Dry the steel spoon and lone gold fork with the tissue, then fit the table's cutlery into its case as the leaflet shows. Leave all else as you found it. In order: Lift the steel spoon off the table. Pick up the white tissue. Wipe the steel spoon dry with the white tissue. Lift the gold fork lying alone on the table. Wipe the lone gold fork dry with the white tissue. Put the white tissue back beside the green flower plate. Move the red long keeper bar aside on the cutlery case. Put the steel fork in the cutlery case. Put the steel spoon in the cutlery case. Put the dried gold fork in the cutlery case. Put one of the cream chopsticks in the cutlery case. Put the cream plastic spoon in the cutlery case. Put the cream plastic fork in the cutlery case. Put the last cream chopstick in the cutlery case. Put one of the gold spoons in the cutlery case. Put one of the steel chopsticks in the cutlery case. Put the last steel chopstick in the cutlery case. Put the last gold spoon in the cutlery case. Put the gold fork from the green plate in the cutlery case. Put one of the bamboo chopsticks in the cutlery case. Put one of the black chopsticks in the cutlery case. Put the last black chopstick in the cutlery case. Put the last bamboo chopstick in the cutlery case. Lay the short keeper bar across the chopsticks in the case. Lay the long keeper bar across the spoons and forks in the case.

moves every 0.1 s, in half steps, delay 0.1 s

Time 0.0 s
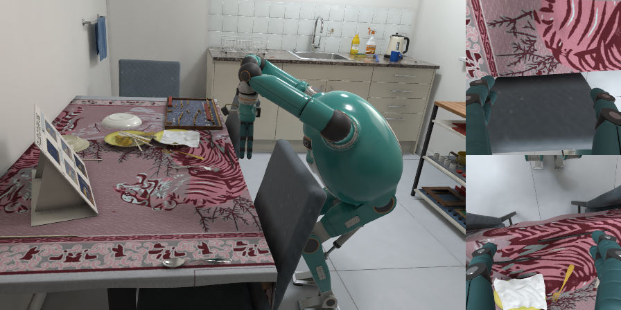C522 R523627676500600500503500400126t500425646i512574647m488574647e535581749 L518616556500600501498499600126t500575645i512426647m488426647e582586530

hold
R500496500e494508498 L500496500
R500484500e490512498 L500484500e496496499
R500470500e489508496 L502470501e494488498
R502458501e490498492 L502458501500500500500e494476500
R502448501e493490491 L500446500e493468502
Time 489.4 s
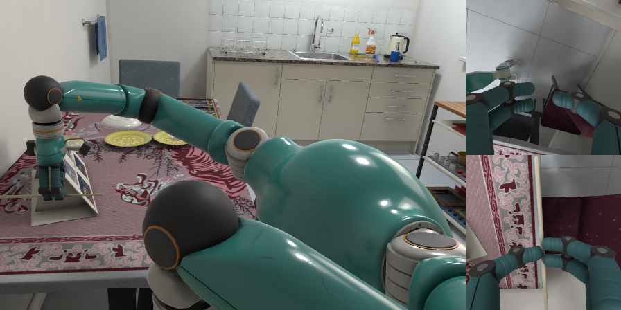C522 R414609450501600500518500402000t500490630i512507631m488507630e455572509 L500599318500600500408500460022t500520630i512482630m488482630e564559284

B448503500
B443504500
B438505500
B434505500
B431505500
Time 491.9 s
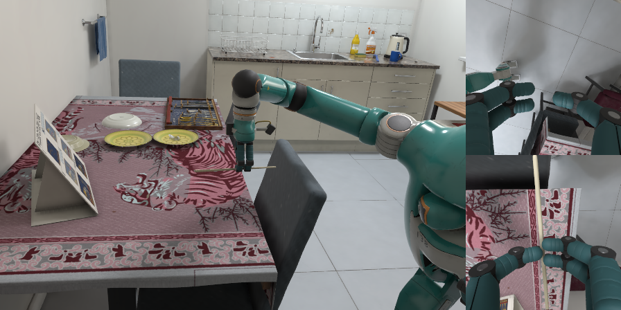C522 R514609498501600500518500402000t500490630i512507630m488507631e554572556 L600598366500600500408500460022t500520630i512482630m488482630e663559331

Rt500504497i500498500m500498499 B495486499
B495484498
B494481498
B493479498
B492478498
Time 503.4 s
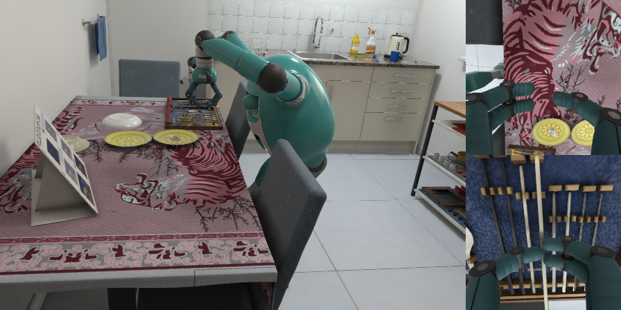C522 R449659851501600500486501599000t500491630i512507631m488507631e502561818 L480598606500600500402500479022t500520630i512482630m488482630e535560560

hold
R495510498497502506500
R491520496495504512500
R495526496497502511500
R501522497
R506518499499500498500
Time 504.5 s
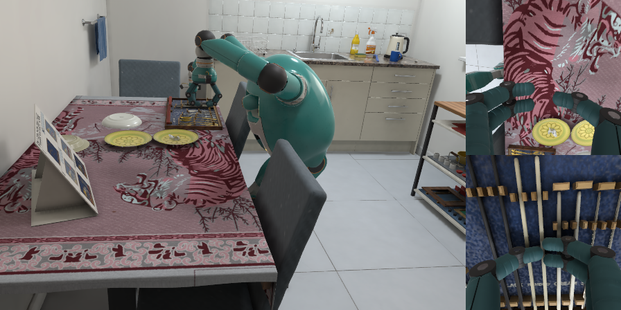C522 R448667850500600498487502599000t500491630i512507631m488507631e498565818 L480599606500600500402500479022t500520630i512482630m488482630e535560560

Rt500501500i500499500m500499500
Rt500499500i500501500m500501500
Rt500498500i500503500m500503500
Rt500496500i500504500m500504500
Rt500493500i500508500m500508500
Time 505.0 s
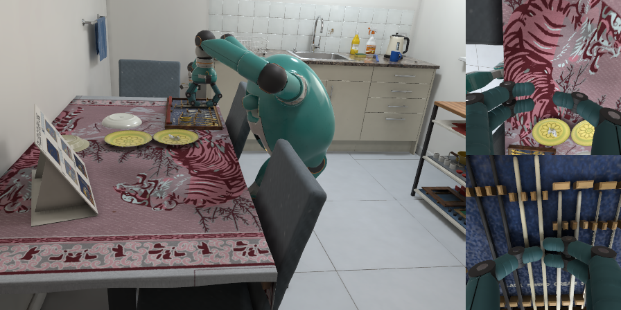C522 R448667850500600498487502599003t500489630i512509631m488509631e498565818 L480598606500600500402500479022t500520630i512482630m488482630e535560560

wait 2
R500502500i500503500
Rm500502500
hold
R500498500
R500494500
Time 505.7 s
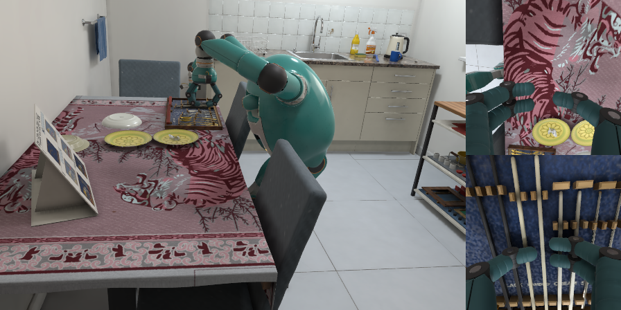C522 R448666850500600498487502599015t500484629i512515631m488515630e498565818 L480599606500600500402500479022t500520630i512482630m488482630e535560560

hold
Rm500500501
Rm500499500
hold
R500496500
R497474499
R493448499500506500500
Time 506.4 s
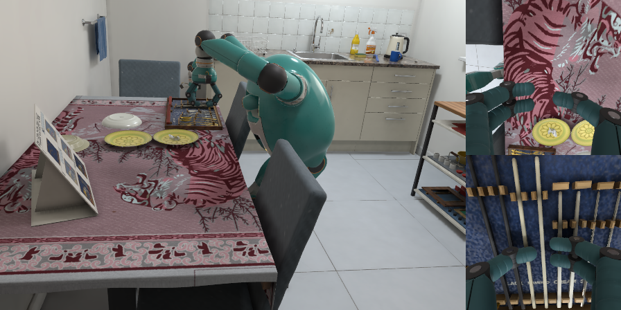C522 R448665850500600498487502599015t500483630i512516631m488515630e499563818 L480598606500600500402500479022t500520630i512482630m488482630e535560560

R473434496502532499500
R453436493503560501500
R439442491503578501500
R436450491503582501500
R443458491502572499500
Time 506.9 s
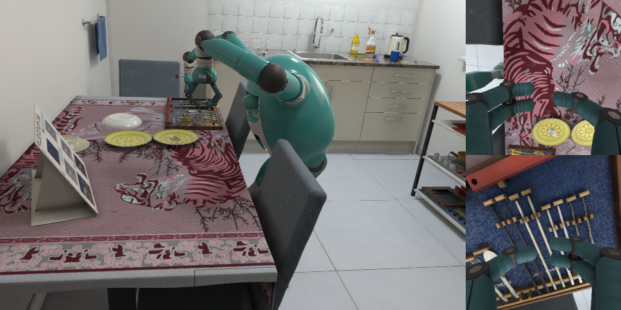C522 R440650849500600499525501597015t500483630i512516631m488515630e499561818 L480598606500600500402500479022t500520630i512482630m488482630e535560560

R455466492500558500500
R469478493501540502500
R483488498503524501500
R490494498
R496498500500504500500
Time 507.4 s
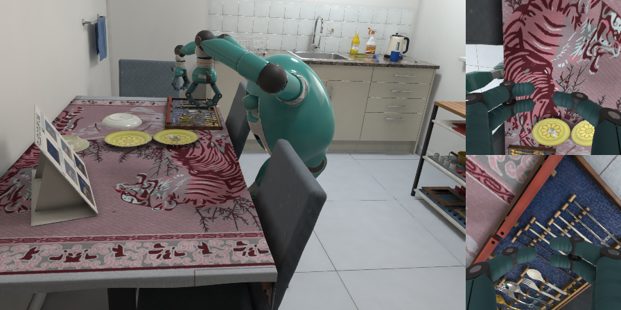C522 R429642847500600500567500575015t500483630i512516631m488515630e494565817 L480598606500600500402500479022t500520630i512482630m488482630e535560560

hold
hold
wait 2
R502500499
hold
hold
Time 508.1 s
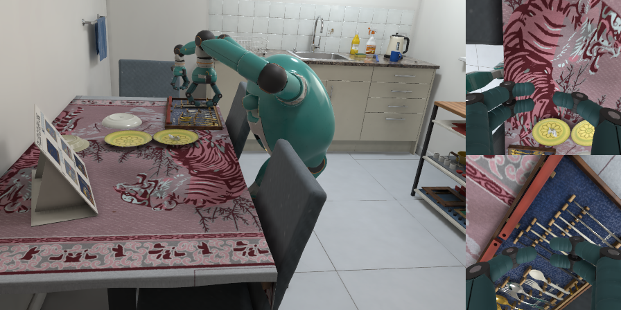C522 R429642847500600500567500574015t500483630i512516631m488515630e494565817 L480598606500600500402500479022t500520630i512482630m488482630e535560560

hold
Rt500498502i500502502m500502502
Rt500486512i500514512m500514512
Rt500468518i500535518m500536518
Rt500453514i500548514m500549514
Rt500456505i500544505m500545505
Rt500470499i500528499
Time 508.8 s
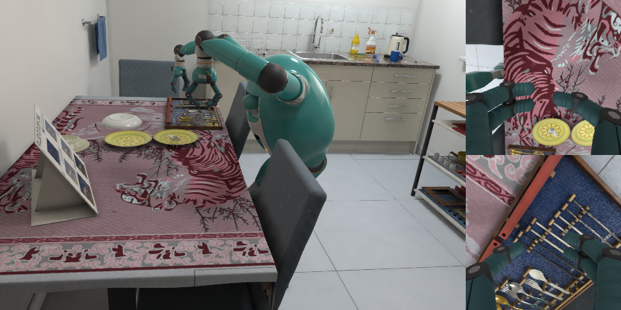C522 R429642847500600500567500574072t500456647i512545648m488545648e494565817 L480598606500600500402500479022t500520630i512482630m488482630e535560560

Rt500485498i500514498m500514498
Rm500505499
hold
R495498498500508500500t500509500i500492500m500491500
R483496498500522500500t500512500i500488500m500488500
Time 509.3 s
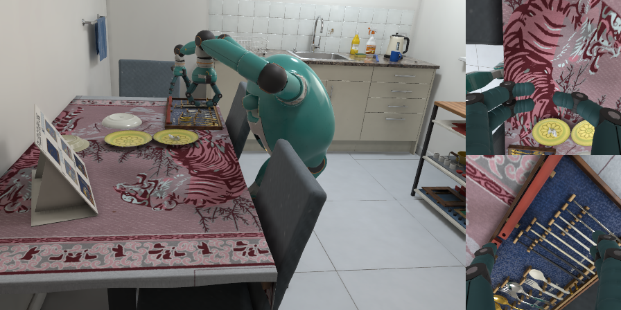C522 R429642847500600500568500574126t500425646i512574647m488574647e494566817 L480598606500600500402500479022t500520630i512482630m488482630e535560560

R466498495500544500500m500489499
R448506491501566502500t500508499i500491499m500490499e447532480
R443516490501572502500t500507499i500490499m500489499e440538473
R447522489501564502500i500489499m500487500
R466528495500548500500t500506500i500489500m500487501
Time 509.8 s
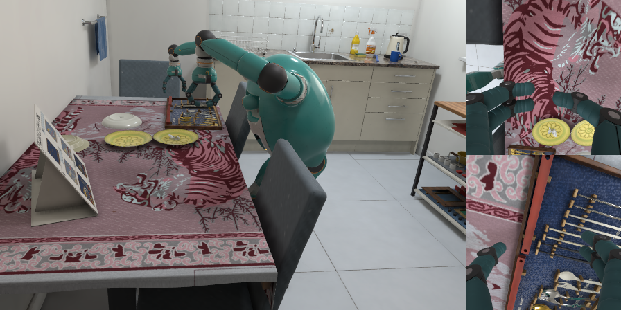C522 R419642846500600500592500538101t500440646i512558647m488557646e484572813 L480598606500600500402500479022t500520630i512482630m488482630e535559560

R478520498500530500500t500507500i500488500m500487501
R488514499502516499500t500508500i500487500m500487500
Rt500508500i500488500m500488500
Rt500508500i500488500m500488500
Rt500509500i500488500m500488500
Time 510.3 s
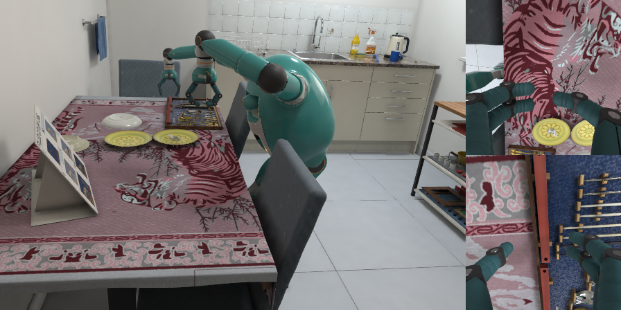C522 R413647845501600500599499513070t500451646i512539646m488537647e476579808 L480598606500600500402500479022t500520630i512482630m488482630e535560560

Rt500509500i500488500m500488500
Rt500509500i500489500m500494500
Rt500512500i500495500m500494500
Rt500512500i500495500m500497500
Rt500512500
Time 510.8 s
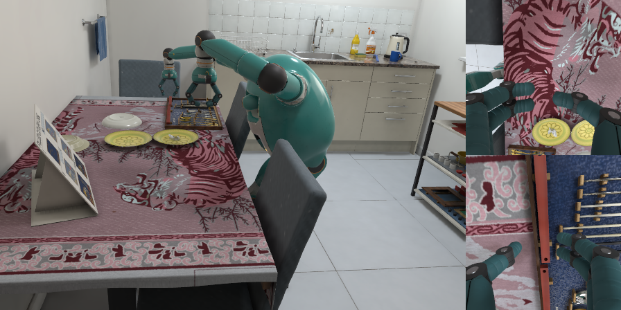C522 R413647845501600500599499513046t500463646i512526647m488525647e477579808 L480598606500600500402500479022t500520630i512482630m488482630e535560560

Rt500502499m500497499
Rt500502500m500499500
Rt500502500
R500502500t500507499i500497499m500497499
R500520500t500501500i500500501m500501500
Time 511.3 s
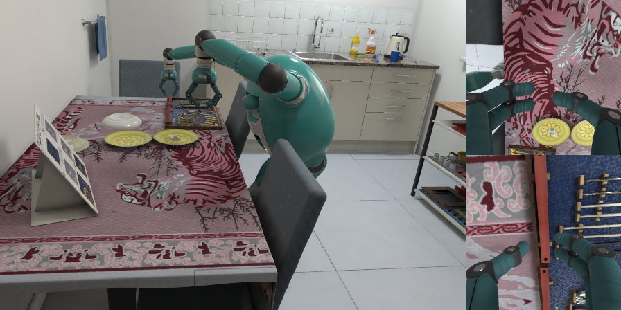C522 R413647845501600500599499513032t500474645i512523646m488522647e477579808 L480598606500600500402500479022t500520630i512482630m488482630e535560560

R503542501t500503499i500498499m500498499
R504552500t500500501i500501501m500502501
R505550502500498500500i500501500
R503542501
R500530500
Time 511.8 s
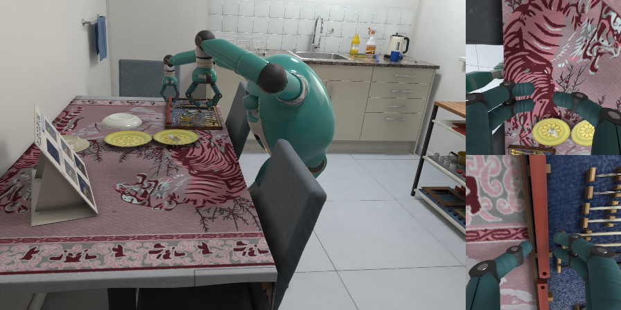C522 R414659845501600500599499514030t500476646i512523647m488523647e476585808 L480598606500600500402500479022t500520630i512482630m488482630e535560560

R500514500
R501506502500500500500
hold
hold
Rt500502500i500497500m500497500
Rt500505500i500495500m500494500
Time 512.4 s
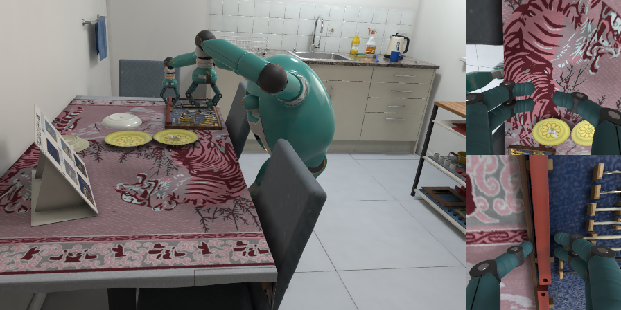C522 R413660845500600500599500514029t500477645i512523647m488523647e476586807 L480599606500600500402500479022t500520630i512482630m488482630e535560560

Ri500495500
Rt500505500i500495500m500494500
Rt500505500i500495500m500494500
R504506500t500505500i500495500m500494500
Rt500505500i500495500m500494500
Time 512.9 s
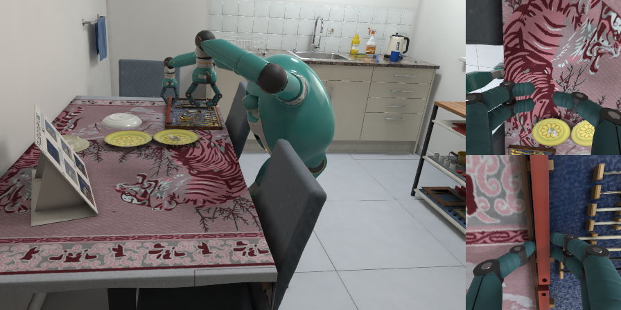C522 R413660845499600500599501514017t500481646i512515647m488514647e476585808 L480599606500600500402500479022t500520630i512482630m488482630e535560560

Rt500501500i500495500m500493500
Ri500494500m500499499
Rt500509497i500495498m500493497
Rt500518493i500489495m500488494
Rt500526488i500484492m500482492
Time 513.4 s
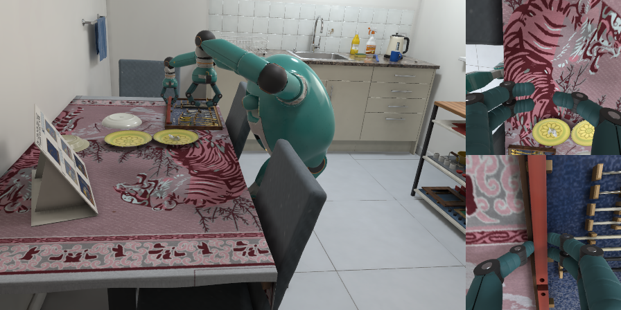C522 R413660845499600500599501514014t500480646i512512647m488511647e476585808 L480599606500600500402500479022t500520630i512482630m488482630e535560560

Rm500483492
R504504500
R504498500
R504488500
R504478500
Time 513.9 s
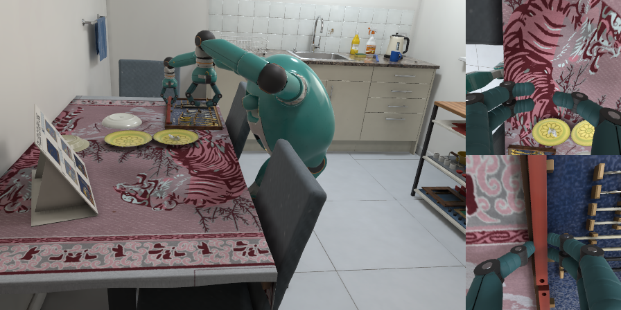C522 R413659845500600500599500514013t500481645i512511646m488510646e476585808 L480599606500600500402500479022t500520630i512482630m488482630e535560560

R504460503
R500450500
R499462498
hold
hold
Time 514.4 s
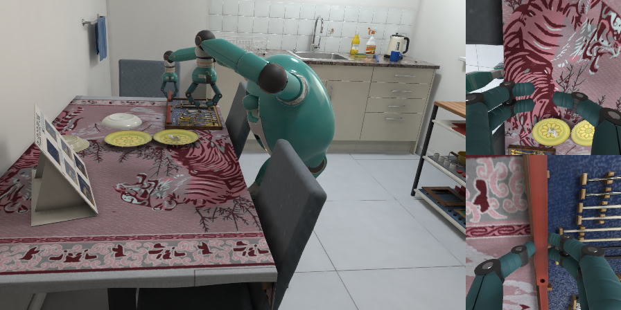C522 R414650845500600500599500514012t500482645i512512646m488511646e477580809 L480598606500600500402500479022t500520630i512482630m488482630e535560560

hold
R523498501
R554498503501498502500
R587496506500498504500
R608500504
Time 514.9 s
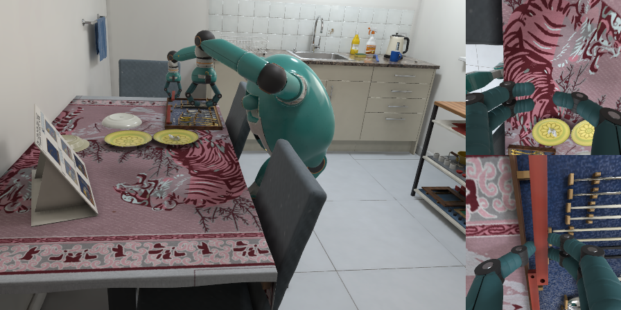C522 R424651846499600500599501515012t500482645i512512646m488511646e489571815 L480598606500600500402500479022t500520630i512482630m488482630e535560560

R624504505499498503500
R633510504499496503500
R629512505e583436504
R610512503496498502500
R581510503
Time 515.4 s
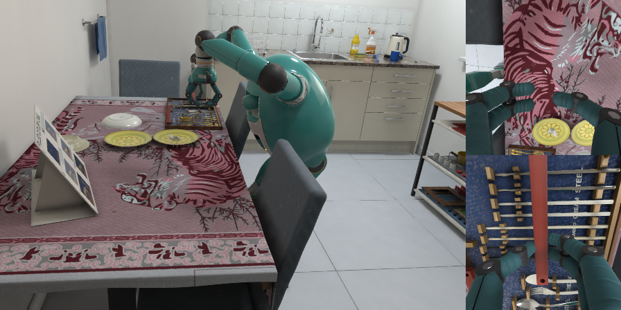C522 R457653847496600500599504516012t500482645i512512646m488511646e512552818 L480598606500600500402500479022t500520630i512482630m488482630e536559560

R554506503500498500500
R527502499
R511500499i500484492
hold
hold
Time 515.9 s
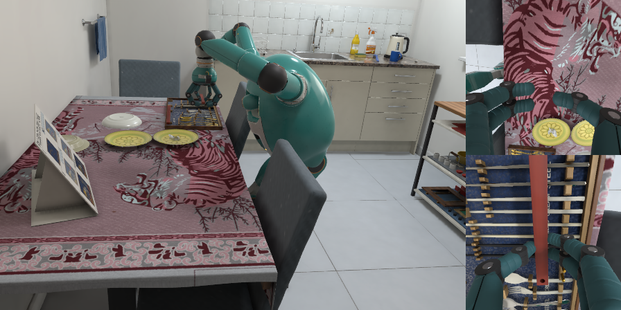C522 R465654847496600500599504517012t500482645i512512646m488511647e516549817 L480598606500600500402500479022t500520630i512482630m488482630e535559560

R498500501
hold
R503500501
R514502502499502498500
R528502501500502496500
R537502501502502495500
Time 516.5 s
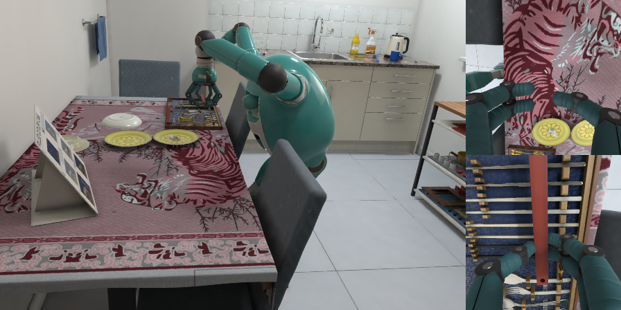C522 R467655847498600499599503516012t500482645i512512646m488511647e517548817 L480598606500600500402500479022t500520630i512482630m488482630e535559560

R539502502502500495500
R530504502500500496500
R516506501
hold
hold
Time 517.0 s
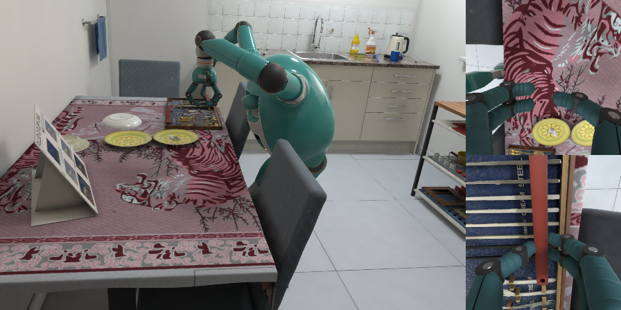C522 R474656848500600500599500516012t500482645i512512646m488511647e518547817 L480598606500600500402500479022t500520630i512482630m488482630e535559560

R500500500
hold
R500502500
R500506500
R500510500
R500512500
R500512500
R500512500
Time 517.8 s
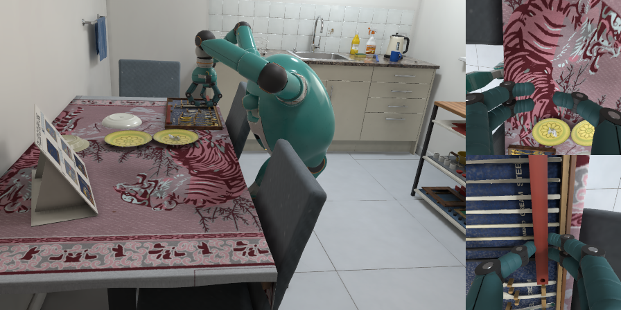C522 R474658848501600500599500516012t500482645i512512646m488511647e517548817 L480598606500600500402500479022t500520630i512482630m488482630e535559560

R500510500
R500510500
R500512500
R500512500
R500510500
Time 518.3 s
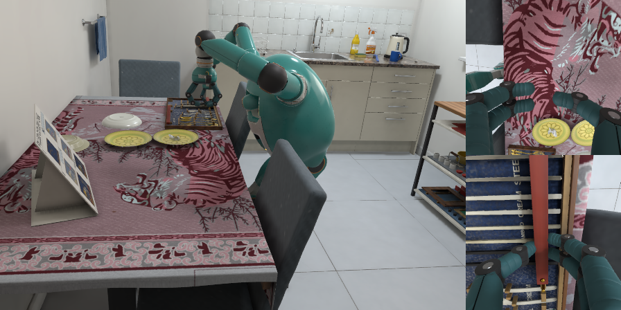C522 R474661848501600500599500515012t500483645i512512646m488511647e515549818 L480598606500600500402500479022t500520630i512482630m488482630e535559560

R500506500
R500500500
hold
hold
hold
R500500500
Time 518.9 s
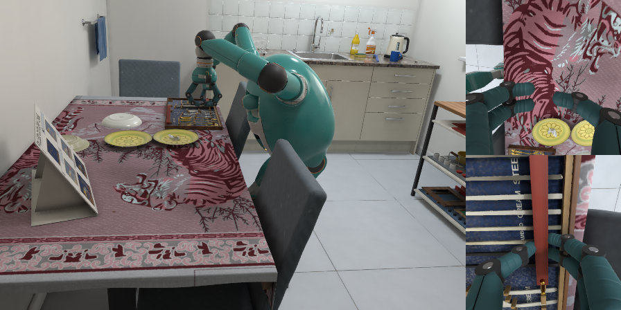C522 R474661848500600500599500516012t500483645i512512646m488511647e515549818 L480598606500600500402500479022t500520630i512482630m488482630e535559560

hold
Rt500515494i500489495m500488495
Rt500504499i500497499m500497499
Rt500499500i500501500m500501500
Rt500498500i500502500m500502500
Rt500497500i500503500m500503500
Rt500496500i500504500m500504500
hold
Rt500499500i500504500m500506500
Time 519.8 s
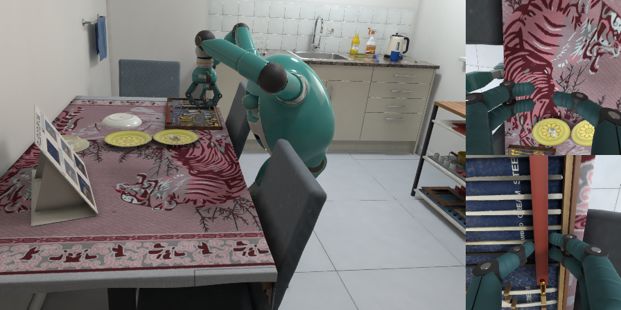C522 R474661848500600500599500516021t500478645i512516646m488515647e515549818 L480598606500600500402500479022t500520630i512482630m488482630e535559560

Rt500501500i500504500
hold
R500498500
R500490500
R500480500
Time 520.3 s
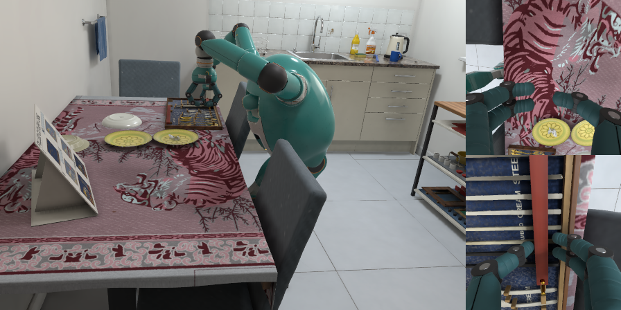C522 R474661848500600500599500516025t500478645i512520646m488520647e515549818 L480598606500600500402500479022t500520630i512482630m488482630e535559560

R500470500
R500462500
R500456500
R499462498
R500478500
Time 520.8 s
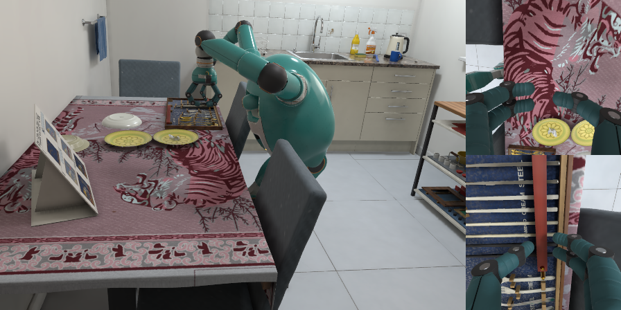C522 R474652848500600500599500516026t500478645i512521646m488521647e520544815 L480598606500600500402500479022t500520630i512482630m488482630e535559560

hold
hold
hold
R484490482t500498500i500502500m500502500
R463478460
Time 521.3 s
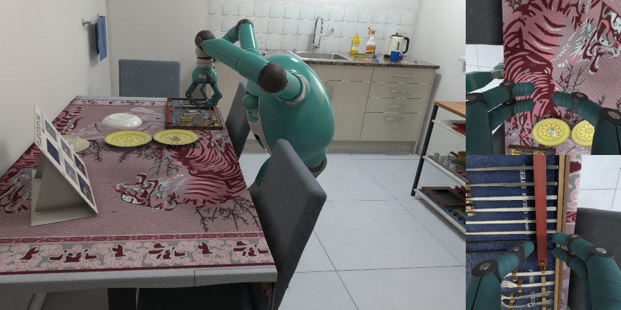C522 R474650847500600500599500516026t500478645i512521646m488521647e520544815 L480598606500600500402500479022t500520630i512482630m488482630e535559560

R437470431500502500500t500498500
R418468412
R406478398500502500500e466510500
R404490395
R403498393498502501500
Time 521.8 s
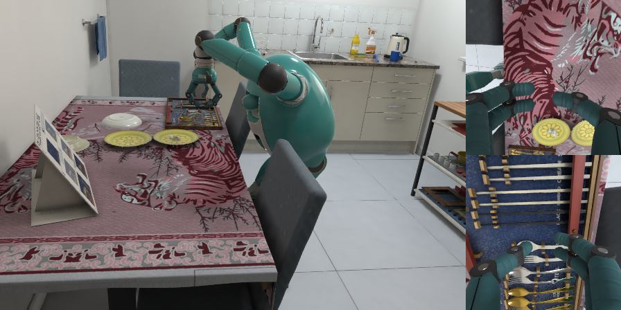C522 R454643826501600500599499515029t500476645i512523646m488522647e513544814 L480599606500600500402500479022t500520630i512482630m488482630e535559560

R404504395
R405506396498502501500
R409508399499502503500
R420510411499502503500
R431512425
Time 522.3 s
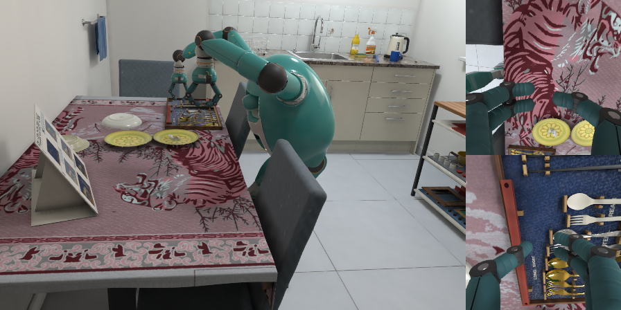C522 R429643799501600500599499514029t500476645i512523646m488522647e495562816 L480598606500600500402500479022t500520630i512482630m488482630e535559560

R452510448500502500500
R473506469
R488502486
hold
hold
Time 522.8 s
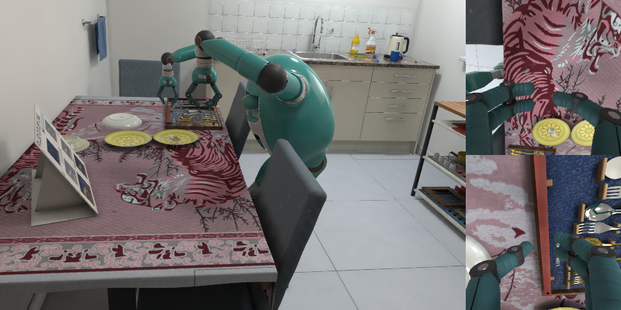C522 R420645789501600500599499513029t500476645i512523646m488522647e488571814 L480598606500600500402500479022t500520630i512482630m488482630e535559560

hold
hold
R502526504
R502550504
R504558503500498500500
R504554503
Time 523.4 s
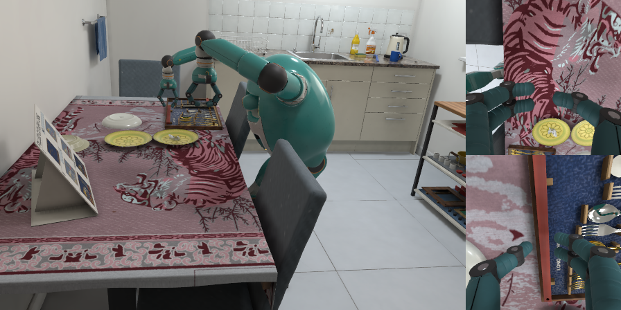C522 R420652789501600500599499513029t500476645i512523646m488522647e487573814 L480599606500600500402500479022t500520630i512482630m488482630e535559560

R504540503
R501526502
R500512500
hold
R500500500
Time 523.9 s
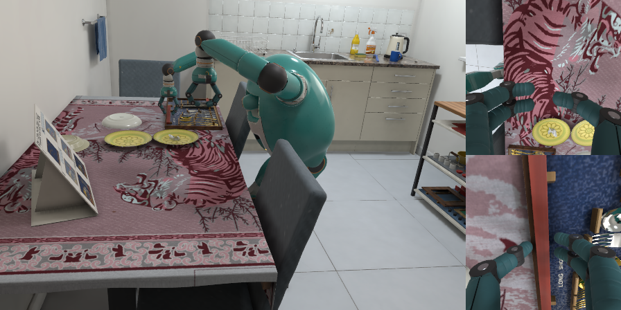C522 R421659790501600500599499514029t500476645i512523646m488522647e486576814 L480598606500600500402500479022t500520630i512482630m488482630e535559560

Rt500505500i500495500m500494500
hold
Rt500505500
Rt500505500i500495500m500494499
Rt500505500i500495500m500494500
Rt500505500m500494500
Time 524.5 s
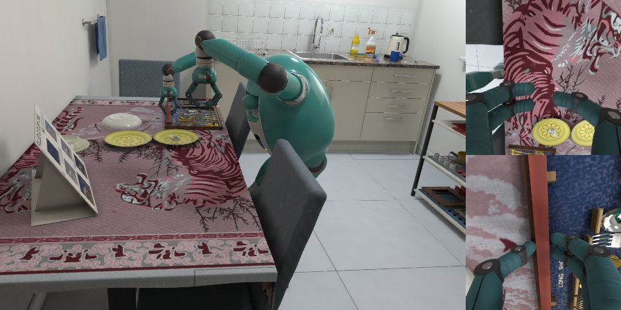C522 R421659790501600500599499514017t500482645i512517646m488516647e486576814 L480598606500600500402500479022t500520630i512482630m488482630e535559560

Rt500499500i500495500m500500499
Rt500505498i500497499m500495498
Rt500514494i500490496m500489495
Rt500523489i500485493m500483493
R500498500t500524488i500484492m500482492
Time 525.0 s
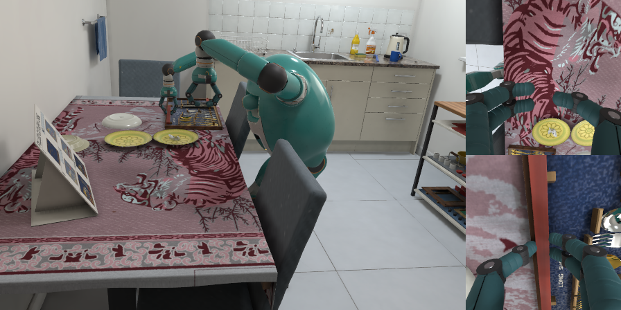C522 R420659790500600500599500514013t500484645i512514646m488514646e486576814 L480598606500600500402500479022t500520630i512482630m488482630e535559560

R500494500i500484493
R500486500
R500478500
R500466500
R499454498
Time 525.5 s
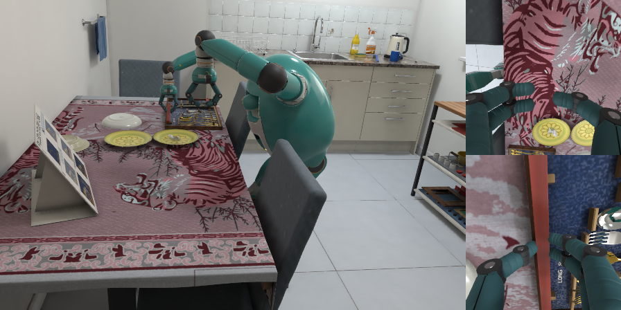C522 R421656790500600500599499514012t500484645i512514646m488513646e486575814 L480598606500600500402500479022t500520630i512482630m488482630e535559560

R498458501
R500478500
hold
hold
hold
hold
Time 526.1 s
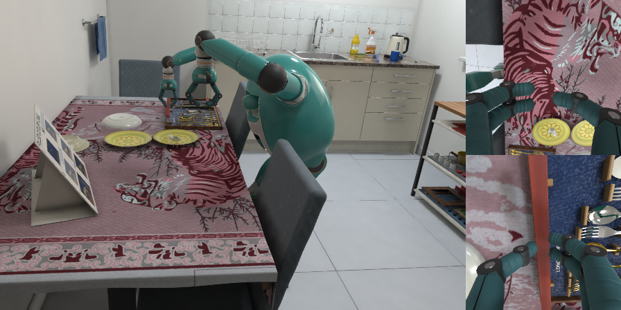C522 R421649790501600500599499514012t500484645i512514646m488513646e488572815 L480598606500600500402500479022t500520630i512482630m488482630e535559560

hold
R498500501
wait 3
R528498501
R558498503
R597500508
